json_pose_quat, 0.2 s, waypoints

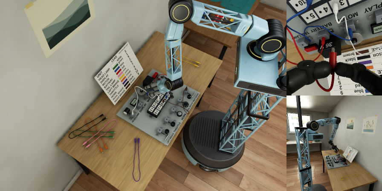R 600 88 213, 39 -38 -84, 72 70 2, 4, tips 0 -17 158, 30 95 176, 0 11 161, -30 95 176. Base. Camera 467 1057 1657, 13 -51 -85, -97 -26 0
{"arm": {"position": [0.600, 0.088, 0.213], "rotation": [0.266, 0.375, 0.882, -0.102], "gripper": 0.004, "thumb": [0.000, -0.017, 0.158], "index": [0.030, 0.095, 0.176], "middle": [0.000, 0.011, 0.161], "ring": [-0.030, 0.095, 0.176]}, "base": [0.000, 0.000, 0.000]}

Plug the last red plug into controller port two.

{"arm": {"position": [0.604, 0.121, 0.176], "rotation": [0.309, 0.453, 0.820, -0.163], "gripper": 0.000, "thumb": [0.000, -0.002, 0.149], "middle": [0.000, -0.015, 0.143]}}
